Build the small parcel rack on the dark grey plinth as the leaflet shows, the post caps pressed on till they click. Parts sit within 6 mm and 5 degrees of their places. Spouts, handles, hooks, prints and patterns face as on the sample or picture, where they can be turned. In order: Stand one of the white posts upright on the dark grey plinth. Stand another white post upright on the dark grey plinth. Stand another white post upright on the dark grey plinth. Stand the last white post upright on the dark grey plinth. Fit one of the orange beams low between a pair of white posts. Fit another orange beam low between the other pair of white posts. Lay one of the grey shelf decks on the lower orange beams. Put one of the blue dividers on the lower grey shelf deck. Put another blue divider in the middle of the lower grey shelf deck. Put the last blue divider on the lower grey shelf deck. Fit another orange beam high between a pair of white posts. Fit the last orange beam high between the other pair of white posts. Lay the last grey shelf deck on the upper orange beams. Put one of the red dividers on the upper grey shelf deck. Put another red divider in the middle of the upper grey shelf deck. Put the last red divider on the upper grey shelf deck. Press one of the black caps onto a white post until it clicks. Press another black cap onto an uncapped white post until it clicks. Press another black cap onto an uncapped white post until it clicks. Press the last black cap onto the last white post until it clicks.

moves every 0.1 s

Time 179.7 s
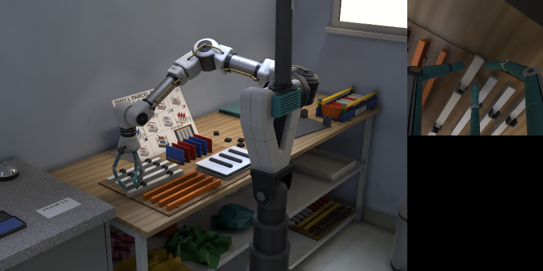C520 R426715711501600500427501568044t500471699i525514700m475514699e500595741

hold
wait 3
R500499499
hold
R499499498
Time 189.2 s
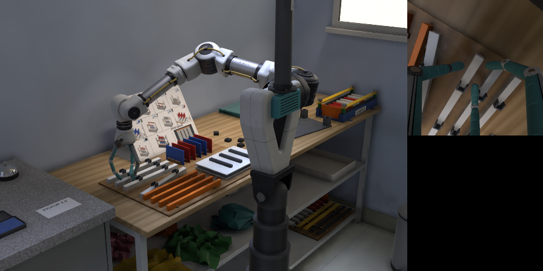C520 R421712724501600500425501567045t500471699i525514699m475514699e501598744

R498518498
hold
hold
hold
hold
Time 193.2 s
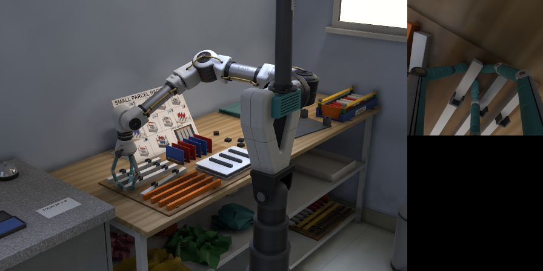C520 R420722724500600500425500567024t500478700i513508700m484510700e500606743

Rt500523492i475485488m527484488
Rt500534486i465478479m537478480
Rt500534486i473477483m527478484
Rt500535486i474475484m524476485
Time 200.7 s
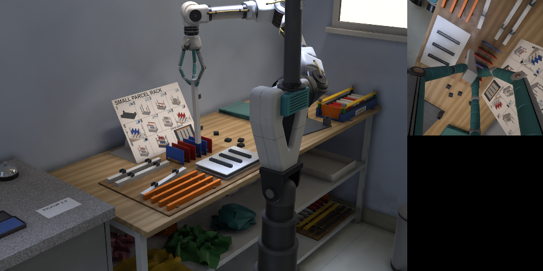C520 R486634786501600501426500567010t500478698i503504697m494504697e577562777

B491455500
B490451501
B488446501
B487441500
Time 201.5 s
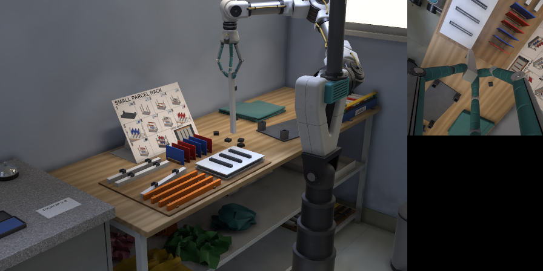C520 R527634818500600501425500567010t500478698i503504697m494504697e616562808

B485430500
B485430500
R500498497500500500500 B485431500
B485432500
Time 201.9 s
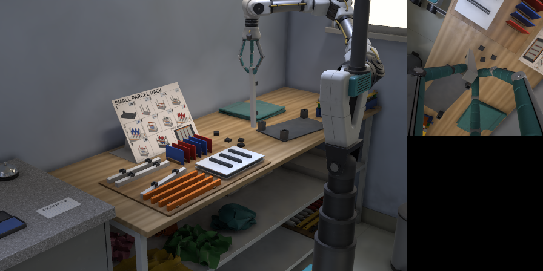C520 R551634837500600500425500567010t500478698i503504697m494504697e640562827

B486435500
B487438501
B488441501
B488445500
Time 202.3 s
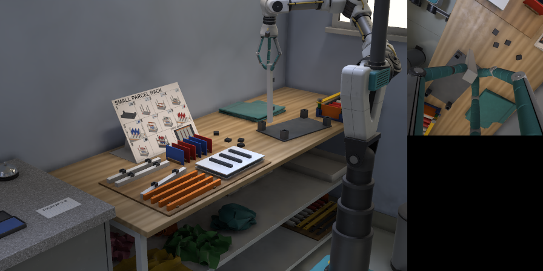C520 R572634854500600500425500566010t500478698i503504697m494504697e661562844

B489451500
B491457500
B492463500
B493469500
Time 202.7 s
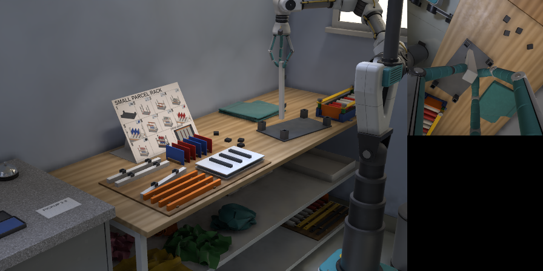C520 R587634865500600500425500566010t500478698i503504697m494504697e676561856

B495476500
B497483500
B498490500
R498498497
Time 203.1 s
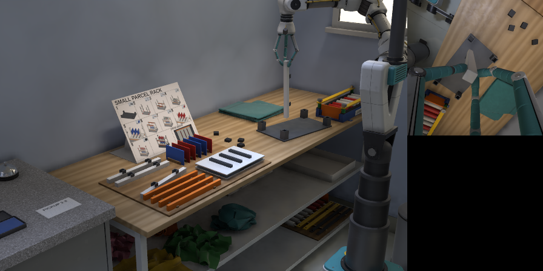C520 R592634870500600500425500566010t500478698i503504697m494504697e683561861

hold
hold
hold
hold
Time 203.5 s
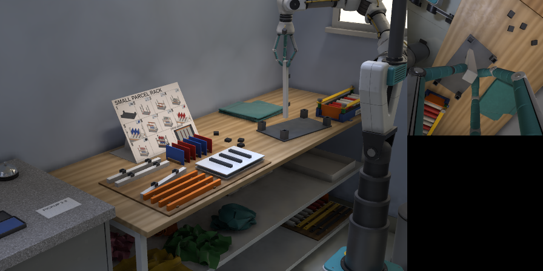C520 R591634869500600500425500566010t500478698i503504697m494504697e683561861

hold
hold
hold
hold
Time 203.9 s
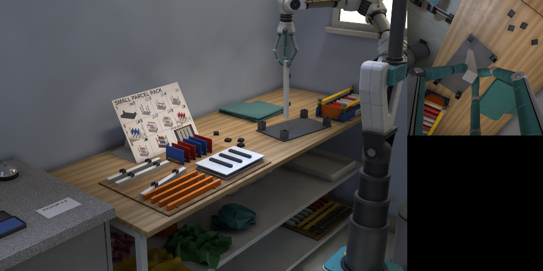C520 R592634869500600500425500566010t500478698i503504697m494504697e683562862

hold
R502498500500498500500
R503498503500495500500
R506498507500489500500
R509497512500484500500
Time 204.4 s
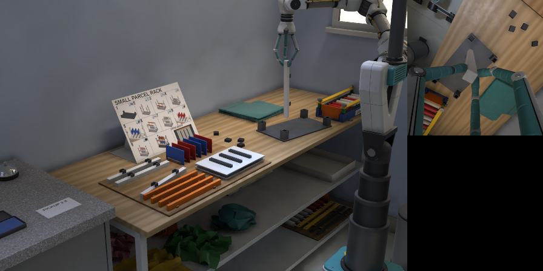C520 R593634870500600500422500562010t500478698i503504697m494504697e684562862

R511497515500479500500
R512497517500477500500
R513497517499476500500
R512497518499476501500e511511507
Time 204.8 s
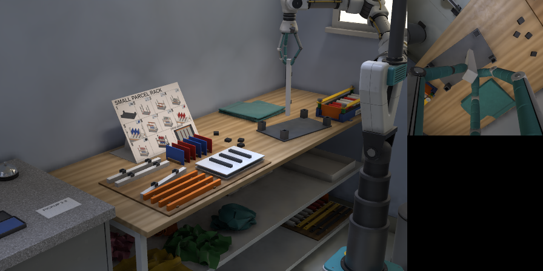C520 R596633876500600500409500541010t500478698i503504697m494504697e688566865

R513497518499476501500e511509506
R513497518500476500500
R513497518500476500500
R512497518500476500500
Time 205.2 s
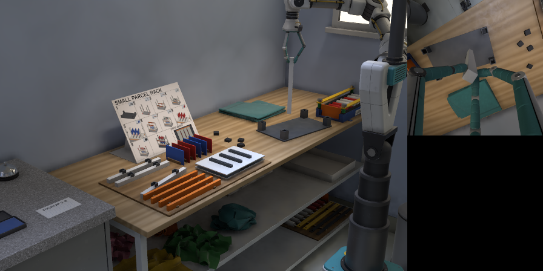C520 R601633883499600498401500513010t500478698i503504697m494504697e691569867

R512497518500476500500
R512497518500475500500
R513497518500475500500
R513498518500476500500e505506503
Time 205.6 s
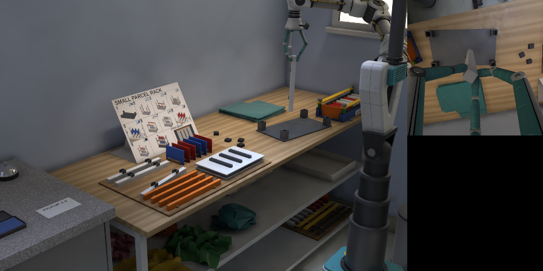C520 R605633890500600497401499485010t500478698i503504697m494504697e693573868

R513498518500476499500
R513497518500476499500
R512497518500476499500
R512498518499476500500
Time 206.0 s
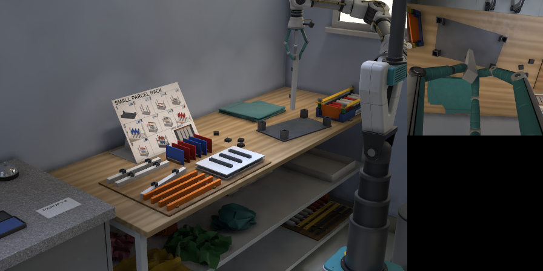C520 R609632897501600497409500458010t500478698i503504697m494504697e694574869

R512498518499476500500
R513498518500475500500
R513498517500475499500
R512498517500476499500e501505501
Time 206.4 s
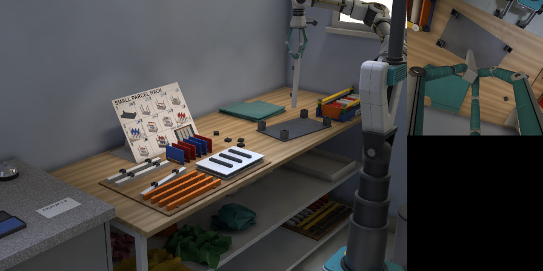C520 R613632903502600496425499434010t500478698i503504697m494504697e695577870

R512498517500476499500e499503501
R512498518500476499500
R513498517500475499500
R513498518500476499500
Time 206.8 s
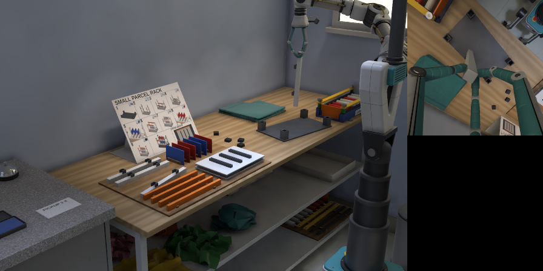C520 R617632910504600496447499415010t500478698i503504697m494504697e695578871

R513499518500476500500
R512499518500476500500
R512499517500475499500
R512498517501475499500e498503501
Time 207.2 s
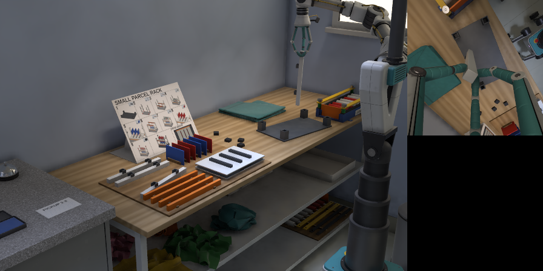C520 R622633917505600497473499404010t500478698i503504697m494504697e695580872

R512499517501476499500e498503501
R512500517501476499500e498503501
R513500517500476499500
R513501517500476499500
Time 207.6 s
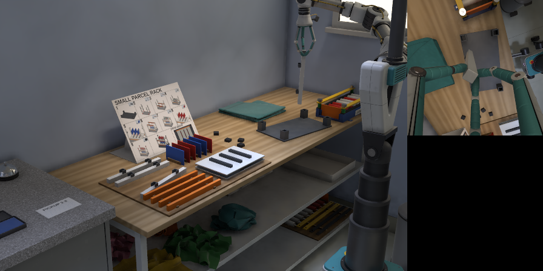C520 R626633923507600499501499400010t500478698i503504697m494504697e695581872

R513500517500476499500
R512501517501475499500
R512501517501475499500
R512503517501475499500
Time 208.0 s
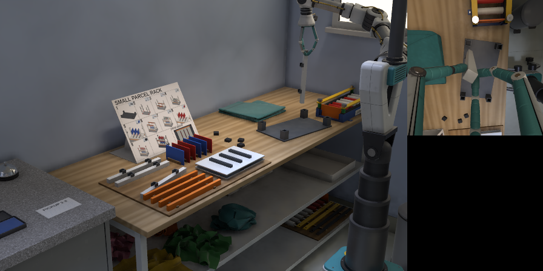C520 R630634930508600501529499404010t500478698i503504697m494504697e695583872

R513504517500476499500e499505501
R513506517500477500500e500505502
R511509515501480500500e502506502
R509512511501483500500
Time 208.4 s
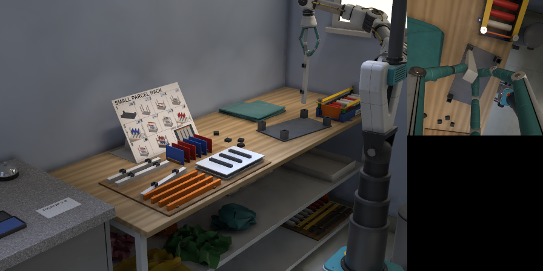C520 R634637937508600503554498416010t500478698i503504697m494504697e696584873

R506516506
R503516501
R501512499500498500500
hold
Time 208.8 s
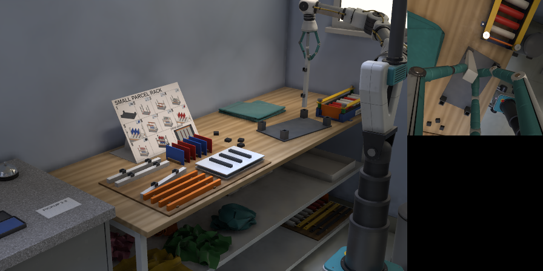C520 R636643939508600504561498421010t500478698i503504697m494504697e697587874

Ri493474491m515474488
hold
hold
hold
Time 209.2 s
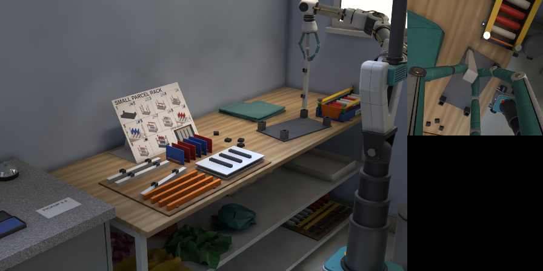C520 R636643939508600504562498421010t500478698i503504697m494504697e697587874

hold
R501497497
hold
hold
hold
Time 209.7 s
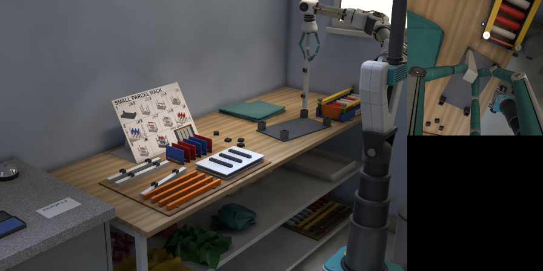C520 R636643939508600504562498421010t500478698i503504697m494504697e698587874

hold
R500498497
R500499496500499500500
R500500496
R501501496500498500500
R501503497
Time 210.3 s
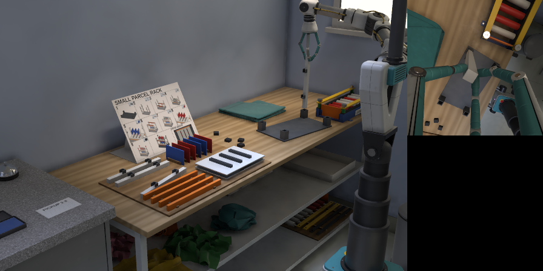C520 R636643938508600504563498422010t500478698i503504697m494504697e698588874

R501504497
R500505497
R500505497
R500505498
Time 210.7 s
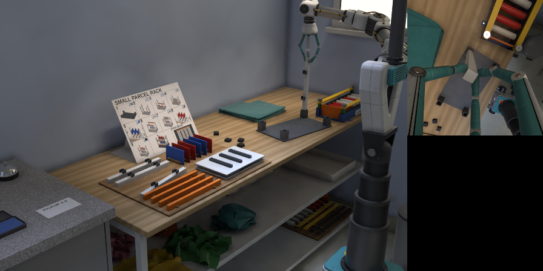C520 R636646938508600504563498423010t500478698i503504697m494504697e699589874

R500505498
R500505498
R500505498
R500504499
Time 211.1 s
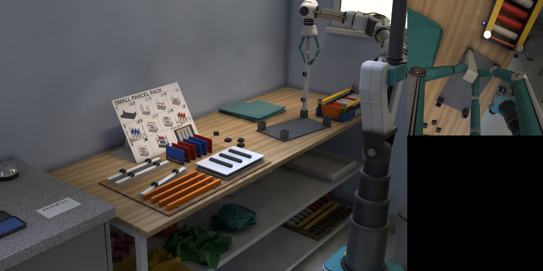C520 R636648938508600504563498423010t500478698i503504697m494504697e699590874

R500504499
R500504499
R500505498
R501505498
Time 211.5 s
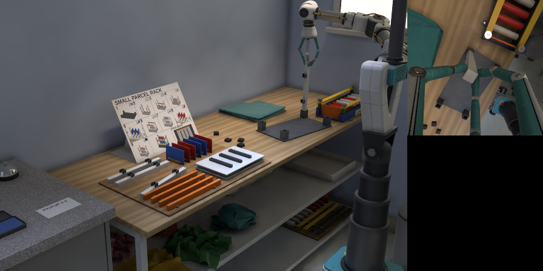C520 R636650938508600504563498423010t500478698i503504697m494504697e699591875

R501505498
R500505498
R500505498
R500505497
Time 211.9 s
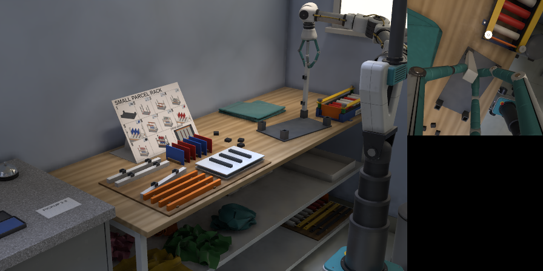C520 R636653938508600504563498423010t500478698i503504697m494504697e700592875

R500504497e497499501
R500504498e498500500
R500504498
R500505498
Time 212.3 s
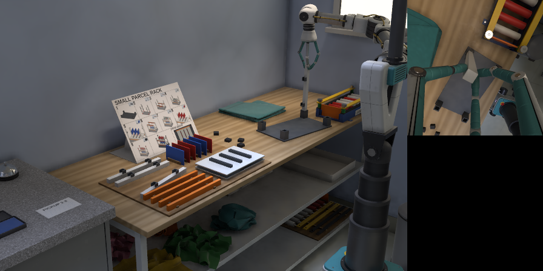C520 R636655938508600504563498423010t500478698i503504697m494504697e700592875

R501505498
R500503498
R500502498
R500501498
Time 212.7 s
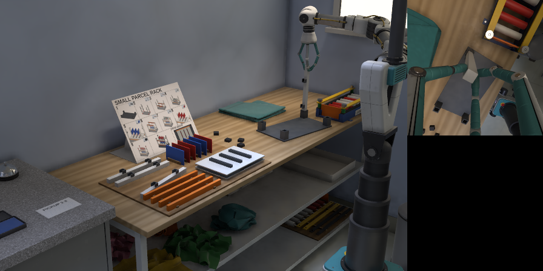C520 R636657938508600504563498423010t500478698i503504697m494504697e700592875

hold
hold
Rt500521493i494491496m509489495
Rt500500501i499500500m500500501
Rt500499500i501500500m499500500
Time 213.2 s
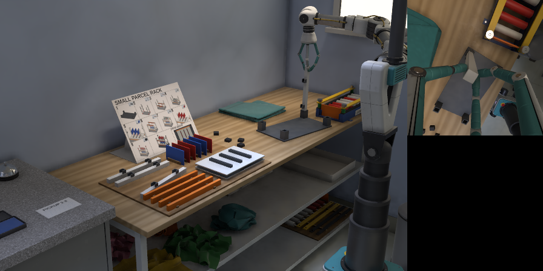C520 R636657938508600504563498423013t500477699i503506697m493506698e700593875

Rt500498500i502500500m498500500
Rt500499499i502500500m498500499
Rt500498500i502500500m498500500
Rt500491500i515506501m486507501
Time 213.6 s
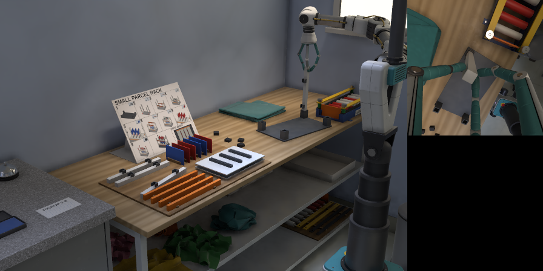C520 R636658938508600504563498423017t500474698i505506697m491506697e701593875

Rt500490501i518508502m485508502
Rt500494501i515507502m488506501
Rt500500501i507503501m495503501
Rt500503500m498501500
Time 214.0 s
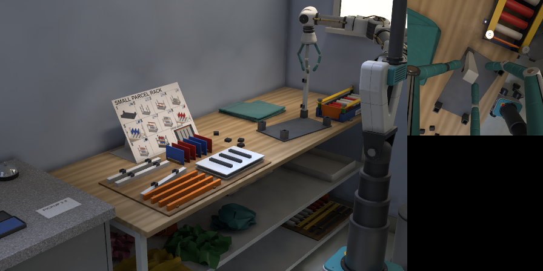C520 R636658938508600504563498423047t500466700i524514699m476514699e701593875

Rt500504500
Rt500504500i501500500m499500500
Rt500503500
hold
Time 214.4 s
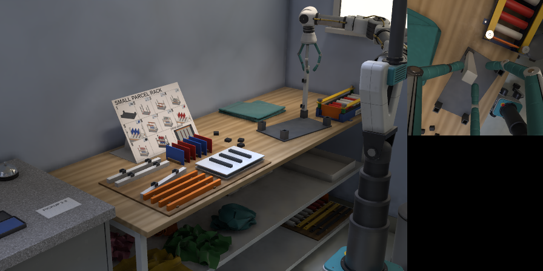C520 R636658938508600504563498423045t500471700i525514699m475514699e701593875

hold
hold
hold
hold
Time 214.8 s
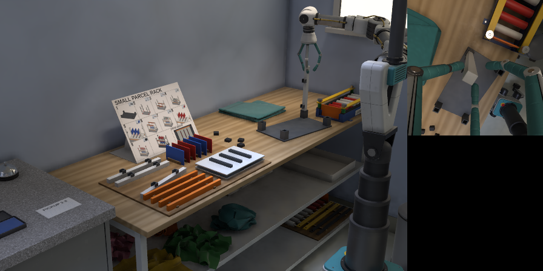C520 R636657938508600504563498423045t500471700i525514699m475514699e701593875

hold
hold
hold
hold
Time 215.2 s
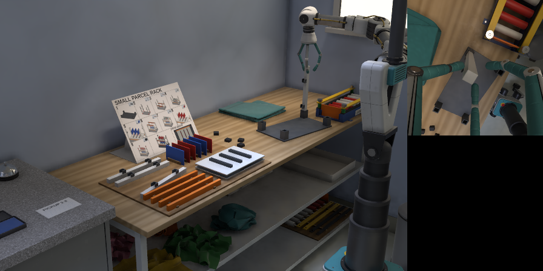C520 R636657938508600504563498423045t500471700i525514699m475514699e701593875

hold
hold
R500493498
R500485498
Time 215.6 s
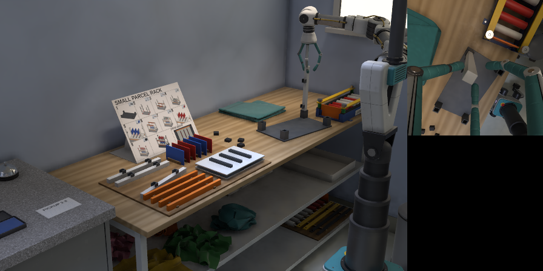C520 R636657938508600504563498423045t500471700i525514699m475514699e700593875

R500473498
R500464498
R500465497
R500473497
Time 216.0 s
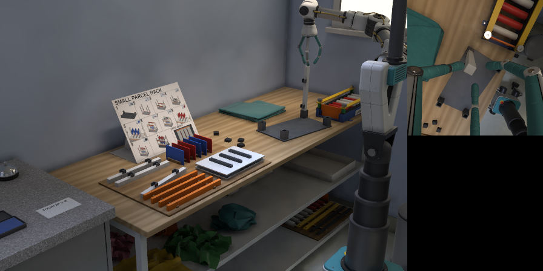C520 R636646938507600504563498423045t500471700i525514699m475514699e699589874

R501484498
hold
hold
hold
hold
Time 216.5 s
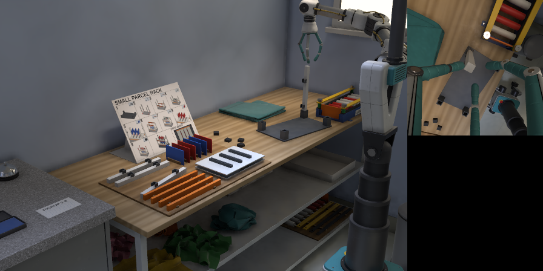C520 R636644938508600504563498423045t500471700i525514699m475514699e698588874

B500501500
B501506500
B503514500
R498497496 B505522500
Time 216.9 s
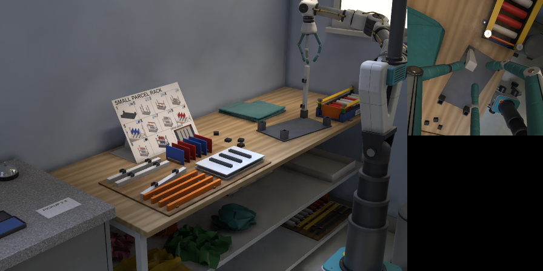C520 R634645937507600504563498423045t500471700i525514699m475514699e696588872

B506529500
B507536499
B508542499
B510547500
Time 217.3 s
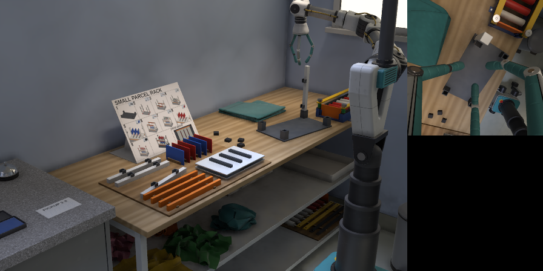C520 R620644926508600504563498423045t500471700i525514699m475514699e684588863

B511552500
B512557499
B512561499
B513564500
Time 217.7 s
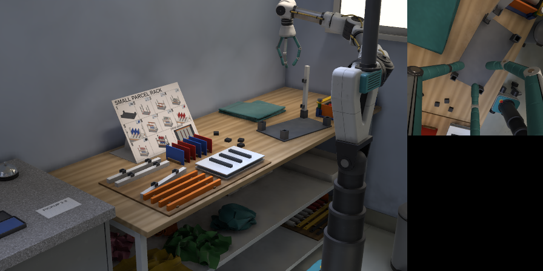C520 R600644910508600504563498422045t500471700i525514699m475514699e665588847

B513567500
B514570499
B515571499
B515571500
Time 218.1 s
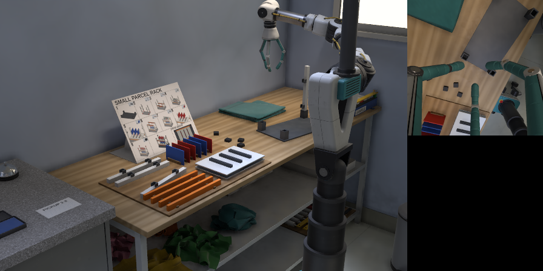C520 R576644890508600504563498422045t500471700i525514699m475514699e642588828

B514571500
B514570499
B514568499
B513565500
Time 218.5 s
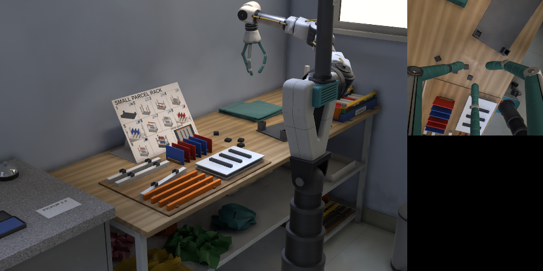C520 R553644871508600504563498422045t500471700i525514699m475514699e618588809

B512562500
B512558499
B511553499
B510548500
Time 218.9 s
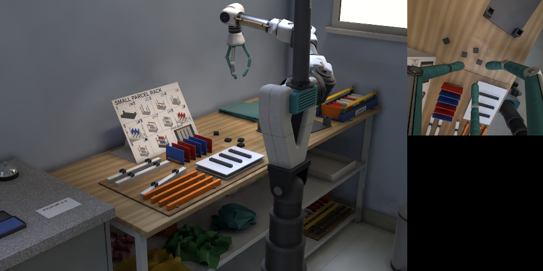C520 R534644856508600504563498422045t500471700i525514699m475514699e598588793

B509543500
B508536500
B506529500
B504523500
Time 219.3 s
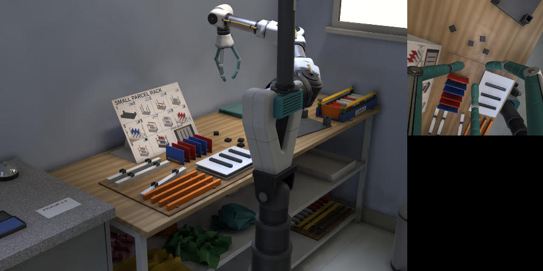C520 R522644847508600504563498422045t500471700i525514699m475514699e585588783

B503516500
B502508500
hold
hold
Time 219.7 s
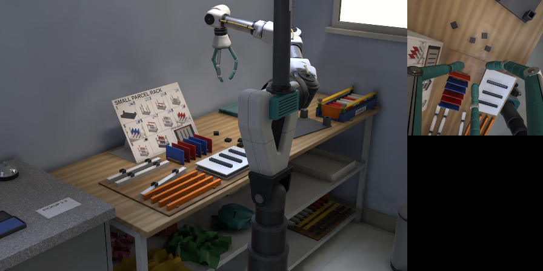C520 R519644845508600504563498422045t500471700i525514699m475514699e581589780

hold
hold
hold
hold
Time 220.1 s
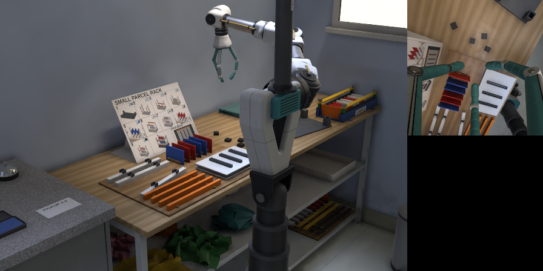C520 R520644845508600504563498422045t500471700i525514699m475514699e581588780

hold
hold
hold
R498501493
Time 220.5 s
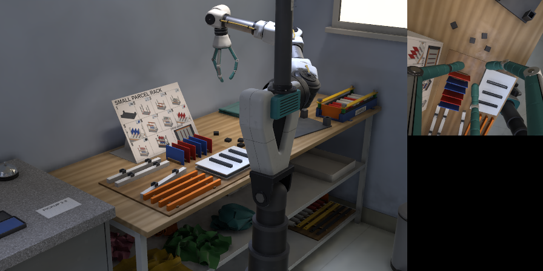C520 R519644845508600504563498422045t500471700i525514699m475514699e581588780

R494505486500499500500
R487512474500498501500
R481518463500496501500
R476524453499496501500
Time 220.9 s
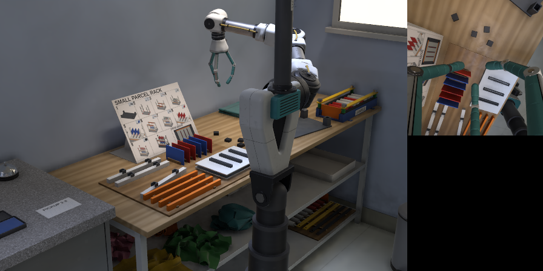C520 R515649837507600504565499424045t500471700i525514699m475514699e584590780

R473527448499495501500e508508501
R472529445499495501500e505506501
R472530445499495501500
R471530444499495501500
